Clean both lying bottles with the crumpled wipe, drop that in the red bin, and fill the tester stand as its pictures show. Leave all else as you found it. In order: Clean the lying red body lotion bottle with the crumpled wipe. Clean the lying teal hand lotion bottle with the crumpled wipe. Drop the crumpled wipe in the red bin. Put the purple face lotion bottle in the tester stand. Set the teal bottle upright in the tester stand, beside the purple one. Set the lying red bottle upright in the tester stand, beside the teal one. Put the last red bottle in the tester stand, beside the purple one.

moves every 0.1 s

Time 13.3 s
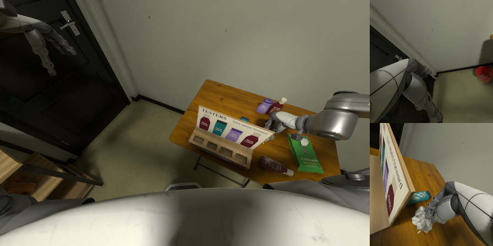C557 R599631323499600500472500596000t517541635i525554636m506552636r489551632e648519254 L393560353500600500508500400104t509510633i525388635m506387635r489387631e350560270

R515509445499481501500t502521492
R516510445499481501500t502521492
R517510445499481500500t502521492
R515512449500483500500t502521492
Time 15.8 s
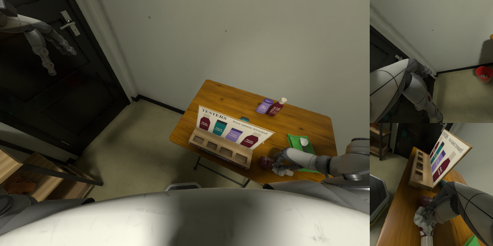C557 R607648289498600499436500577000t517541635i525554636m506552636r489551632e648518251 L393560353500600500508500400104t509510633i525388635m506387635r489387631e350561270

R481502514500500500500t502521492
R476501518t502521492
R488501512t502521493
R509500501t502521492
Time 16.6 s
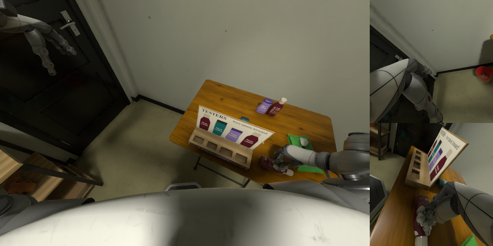C557 R609648292498600499436500577000t517541635i525554636m506552636r489551632e648518251 L393560353500600500508500400104t509510633i525388635m506387635r489387631e350561270

R478501511t502521492
R472501514t502521492
R485501506t502521492
R505500492t502521492
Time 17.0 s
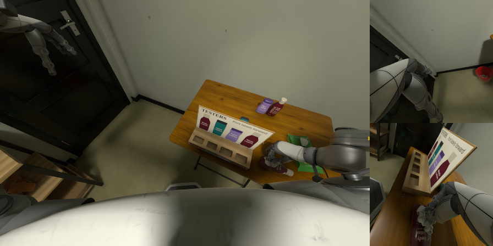C557 R601648296499600498436500577000t517541635i525554636m506552636r489551632e649522253 L393560353500600500508500400104t509510633i525388635m506387635r489387631e350561270

R520500482t502521492
R525500480t502521492
R520501484t502521492
Rt502521492
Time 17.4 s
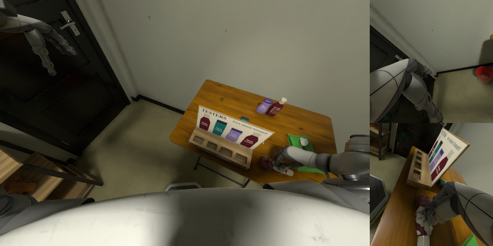C557 R609648290498600499436500577000t517542635i525554636m506552636r489551632e648518251 L393560353500600500508500400104t509510633i525388635m506387635r489387631e350561270

Rt502521492
Rt502521492
Rt502521492
R501501498t502521492
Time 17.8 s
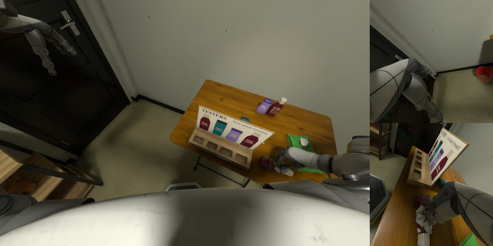C557 R609648290499600499436500577000t517541635i525554636m506552636r489551632e648518251 L393560353500600500508500400104t509510633i525388635m506387635r489387631e350561270

R501497498t502521492
R500491499t502521492
R499481502t502521492
R499472505t502521492
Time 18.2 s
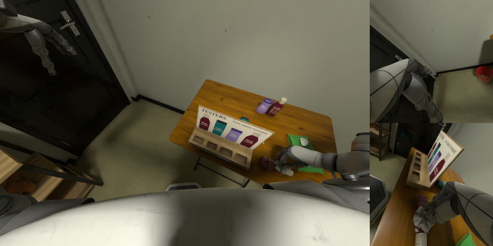C557 R609644290498600499436500577000t517541635i525554636m506552636r489551632e646514250 L393560353500600500508500400104t509510633i525388635m506387635r489387631e350560270

R499464511t502521492
R499461517t502521492e479462509
R499461522t502521492e475461518
R498462524t502521492e473463521
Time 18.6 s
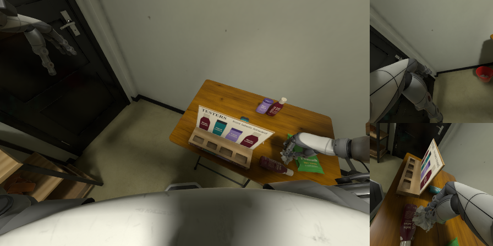C557 R609627298499600498436500577000t517541635i525554636m506552636r489551632e638499253 L393560353500600500508500400104t509510633i525388635m506387635r489387631e350560270

R498467522t502521492e476470516
R499474517t502521492
R500484510t502521492
Rt502521492
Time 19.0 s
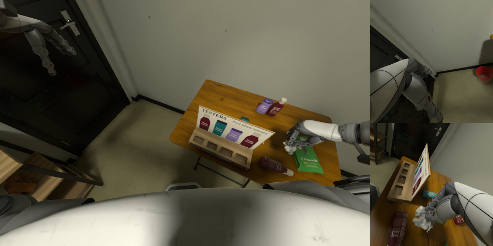C557 R609618304499600498436500577000t517541635i525554636m506552636r489551632e630489257 L393560353500600500508500400104t509510633i525388635m506387635r489387631e350560270

R500498500t502521492
Rt502521492
Rt502521492
Rt502521492
R500500499t502521492
R499507496t502521492
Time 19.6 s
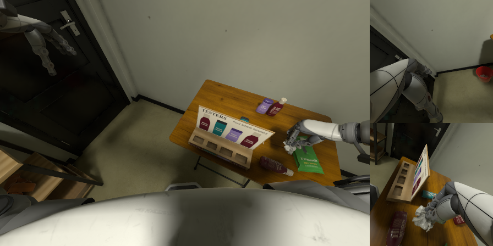C557 R609618304498600499436500577000t517541635i525554636m506552636r489551632e630489257 L393560353500600500508500400104t509510633i525388635m506387635r489387631e350561270

R497516493t502521492
R493528487t502521492
R490537483t502521492
R489540482500499499500t502521492
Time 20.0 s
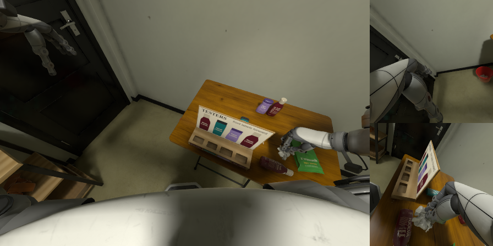C557 R606629300498600499436500577000t517541635i525554636m506552636r489551632e638499255 L393560353500600500508500400104t509510633i525388635m506387635r489387631e350561270

R490537485t502521492
R493532490t502521492
R496528494t502521492
R499523497t502521492
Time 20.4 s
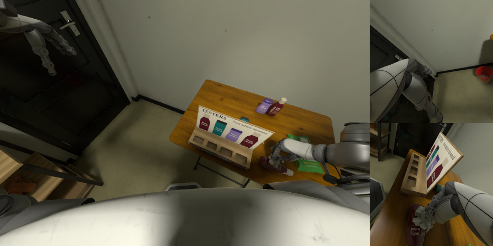C557 R603643296499600498436501577000t517541635i525554636m506552636r489551632e647515253 L393560353500600500508500400104t509510633i525388635m506387635r489387631e350561270

R500517498t502521492
R500509498t502521492
R500503499t502521492
Rt502521492
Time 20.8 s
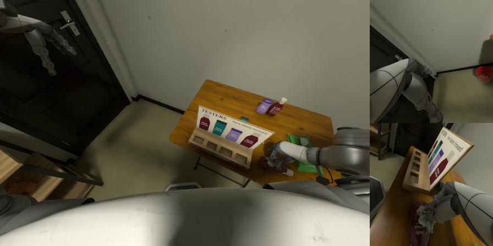C557 R603648296499600498436501577000t517541635i525554636m506552636r489551632e649521253 L393560353500600500508500400104t509510633i525388635m506387635r489387631e350561270

Rt502521492
Rt502521492
Rt502521492
Rt502521492
R499499497t502521492
Rt502521492
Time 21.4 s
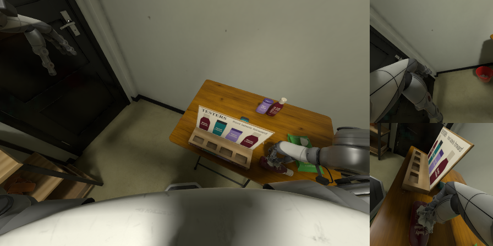C557 R603648296499600498436501576000t517541635i525554636m506552636r489551632e649521253 L393560353500600500508500400104t509510633i525388635m506387635r489387631e350561270

Rt502521492
Rt502521492
Rt502521492
R497500500t502521492
R489500503t502521492
R489500504t502521492
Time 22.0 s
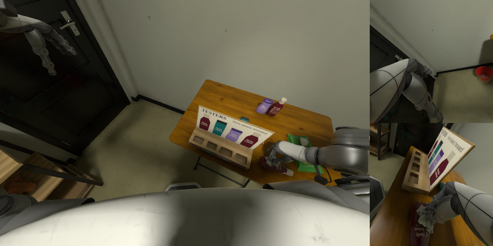C557 R602648297499600498436501577000t517541635i525554636m506552636r489551632e649522253 L393560353500600500508500400104t509510633i525388635m506387635r489387631e350561270

Rt502521492
R499499500t502521492
Rt502521492
Rt502521492
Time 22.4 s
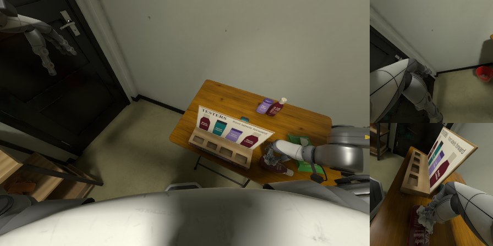C557 R600648298499600499436500577000t517541635i525554636m506552636r489551632e649522253 L393560353500600500508500400104t509510633i525388635m506387635r489387631e350561270

Rt502521492
R500497498t502521492
R500490498t502521492
R501481500t502521492
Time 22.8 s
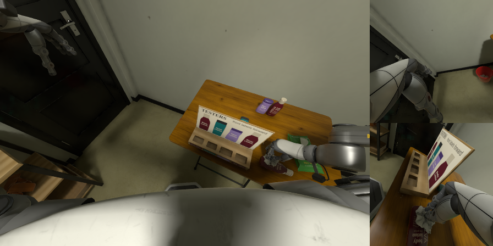C557 R600646298499600499436501577000t517541635i525554636m506552636r489551632e649521253 L393560353500600500508500400104t509510633i525388635m506387635r489387631e350561270

R503471505t502521492
R507464512t502521492
R512462520t502521492e473454522
R514463525t502521492e469457527
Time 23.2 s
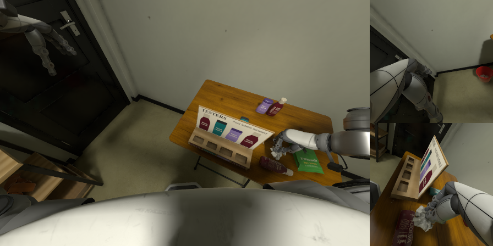C557 R604632305500600498436501577000t517541635i525554636m506552636r489551632e641505258 L393560353500600500508500400104t509510633i525388635m506387635r489387631e350561270

R512470524t502521492
R508479518t502521492
R505489508t502521492
Rt502521492
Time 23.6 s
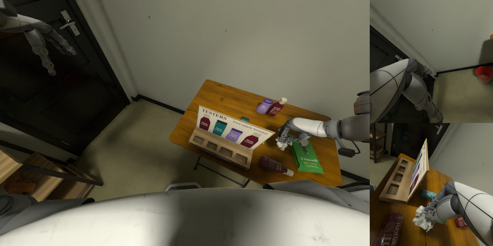C557 R607624311499600498436501577000t517541635i525554636m506552636r489551632e633495264 L393560353500600500508500400104t509510633i525388635m506387635r489387631e350560270

R501499499t502521492
Rt502521492
Rt502521492
Rt502521492
R500502495501499501500t502521492
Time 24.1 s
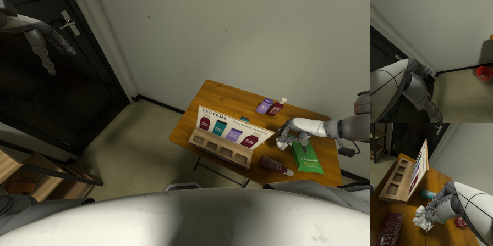C557 R607624311499600498436501577000t517541635i525554636m506552636r489551632e633495264 L393560353500600500508500400104t509510633i525388635m506387635r489387631e350560270

R498508487502497502500t502521492
R497515477504494502500t502521492
R494523469506491503500t502521492
R493528468507490504500t502521492
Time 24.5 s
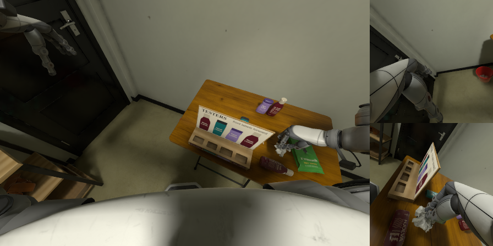C557 R606630303496600504430495571000t517541635i525554636m506552636r489551632e639502258 L393560353500600500508500400104t509510633i525388635m506387635r489387631e350560270

R493531473506491504500t502521492
R495529482503494502500t502521492
R498527490501497501500t502521492
R499523496t502521492
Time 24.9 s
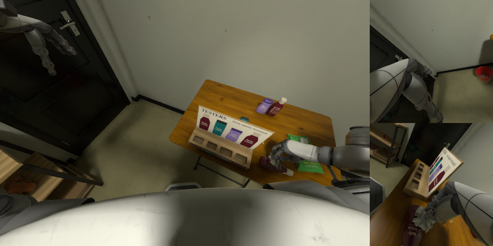C557 R603643296492599509424488564000t517541635i525554636m506552636r489551632e647516254 L393560353500600500508500400104t509510633i525388635m506387635r489387631e350561270

R499518498t502521492
R500511499t502521492
R500504499t502521492
Rt502521492
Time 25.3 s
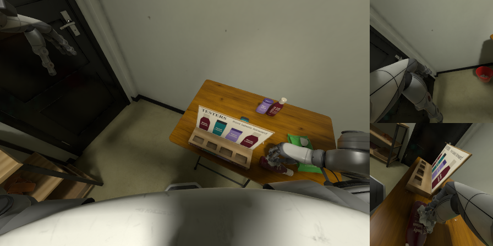C557 R603648296491599509424488564000t517541635i525554636m506552636r489551632e649522253 L393560353500600500508500400104t509510633i525388635m506387635r489387631e350561270

Rt502521492
Rt502521492
R495501501t502521492
R486501507t502521492
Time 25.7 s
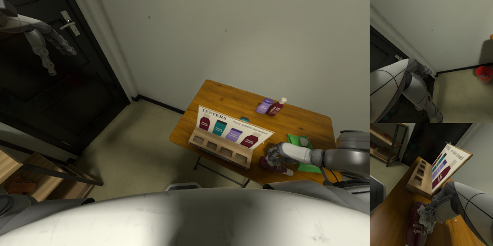C557 R602648297492599508424488564000t517541635i525554636m506552636r489551632e649522253 L393560353500600500508500400104t509510633i525388635m506387635r489387631e350561270

R487501507t502521492
R503500499t502521492
R509499494t502521492
R497500500t502521492
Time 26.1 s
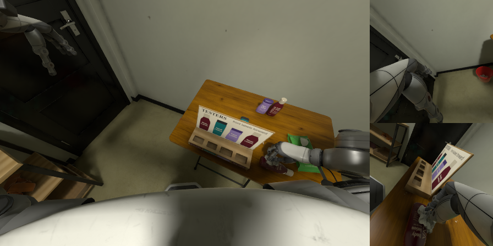C557 R602648297492599508424488564000t517541635i525554636m506552636r489551632e649523253 L393560353500600500508500400104t509510633i525388635m506387635r489387631e350560270

R491500503t502521492
R502500497t502519493i497490496m500494497
R508500493t502518494i498490496m500495497
R497500500t502516495i498491497
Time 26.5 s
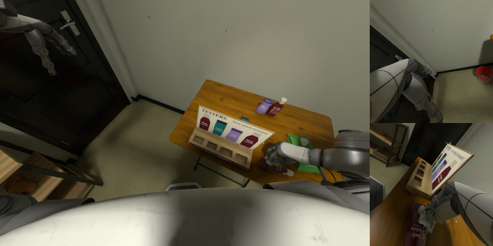C557 R602648297492599509424488564000t517541635i526553635m507552636r489551632e649523253 L393560353500600500508500400104t509510633i525388635m506387635r489387631e350560270

R491501502t502518494i498491496
R500500492t502516495i497492497
R504500485t501513496i497492497m499495498
R492500490t502515495i497490497
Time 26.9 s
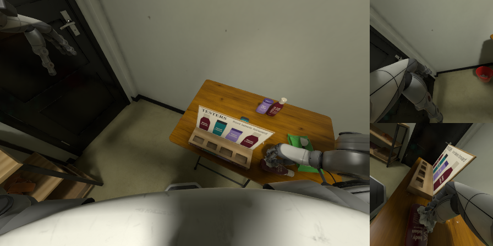C557 R601648295492599509424488564000t517542635i525554636m506553636r489551632e649523253 L393560353500600500508500400104t509510633i525388635m506387635r489387631e350560270

R487501495t502517494i497490496m499494497
R502501494t502519493i497489496m500494497
R515500492t502520492i496488495m500493496
Rt502520492
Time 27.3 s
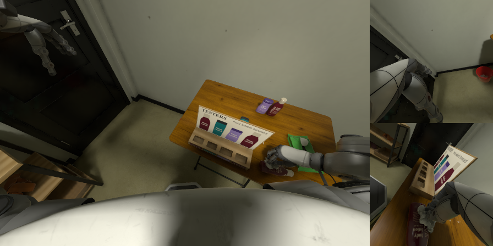C557 R601648293492599509424488564000t517542635i525554635m507552636r489551632e649522253 L393560353500600500508500400104t509510633i525388635m506387635r489387631e350560270

Rt502520492
Rt502521492
R501500499t502521493
R501497499t502521493
R501491499t502521492
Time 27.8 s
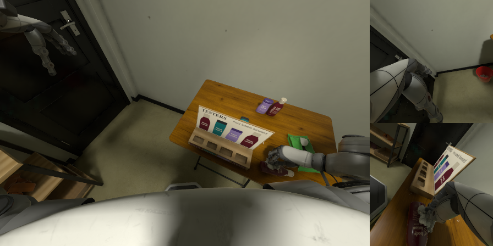C557 R602648293492599509424488564000t517542635i524554636m507552636r489551632e649522253 L393560353500600500508500400104t509510633i525388635m506387635r489387631e350560270

R500482502t502518494i498489496m499494497
R500474508t502518494
R499471516t502518493
R498472525t502519493
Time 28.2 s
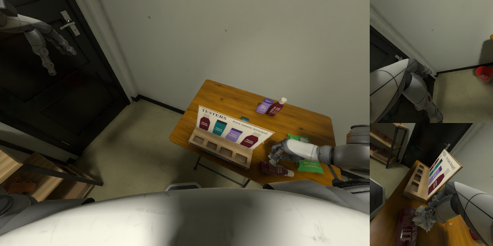C557 R602638297492599509424488564000t517542635i525554636m506552636r489551632e645512255 L393560353500600500508500400104t509510633i525388635m506387635r489387631e350560270

R498476529t502519493
R499481527t502519493
R499487519t502520493
Rt502520492i497488495
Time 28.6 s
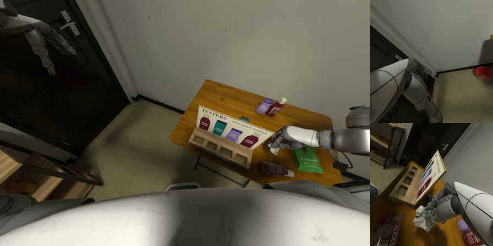C557 R601631307492599508424488564000t517542635i525554636m506552636r489551632e642506258 L393560353500600500508500400104t509510633i525388635m506387635r489387631e350560270

R500498501t502520492m500493496
Rt502520492
Rt502520493
Rt502520493
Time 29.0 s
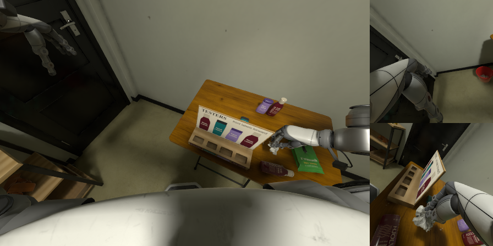C557 R601631307492599509424488564000t517542635i526555636m506553636r489551632e642506258 L393560353500600500508500400104t509510633i525388635m506387635r489387631e350560270

Rt502520493
R500499499t502520493
Rt502520493
Rt502520493
Rt502519493
Rt502519493
Rt502519493
Rt502519493
Rt502519493
R500497499t502519493 L500497499
